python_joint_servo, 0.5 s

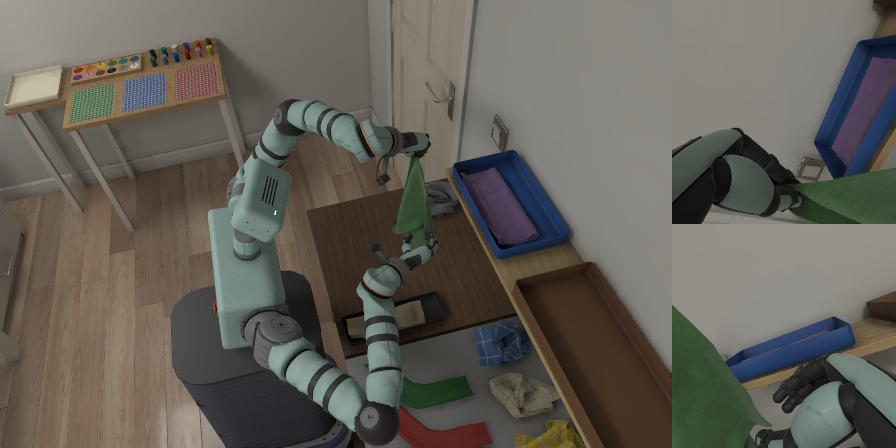R joints 80 80 -45 138 55 -57 157, 477 -77 1178, 29 90 -33, 96 -27 12, 27, tips 13 20 104, 18 60 105, 3 59 105. L joints 157 34 -97 66 131 -120 89, 506 23 1359, 24 43 -87, -97 0 -26, 0, tips 12 -35 105, 17 -42 106, 3 -38 105. Torso joints 202. Base. Camera 181 -884 2262, 8 64 -76, 97 -22 -9
right.servo_j([1.392, 1.390, -0.784, 2.417, 0.968, -0.991, 2.734])
right.gripper.move(0.027)
right.move_thumb(0.013, 0.020, 0.104)
right.move_index(0.018, 0.060, 0.105)
right.move_middle(0.003, 0.059, 0.105)
left.servo_j([2.746, 0.586, -1.685, 1.149, 2.281, -2.100, 1.562])
left.gripper.move(0.000)
left.move_thumb(0.012, -0.035, 0.105)
left.move_index(0.017, -0.042, 0.106)
left.move_middle(0.003, -0.038, 0.105)
torso.move(0.202)
base.move(0.000, 0.000, 0.000)

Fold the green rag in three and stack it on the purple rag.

right.servo_j([1.404, 1.198, -0.841, 2.334, 0.880, -1.095, 2.767])
right.move_index(0.018, 0.059, 0.105)
left.servo_j([2.747, 0.585, -1.685, 1.149, 2.282, -2.101, 1.562])
left.move_thumb(0.016, -0.058, 0.095)
left.move_index(0.016, -0.027, 0.098)
left.move_middle(0.004, -0.031, 0.101)
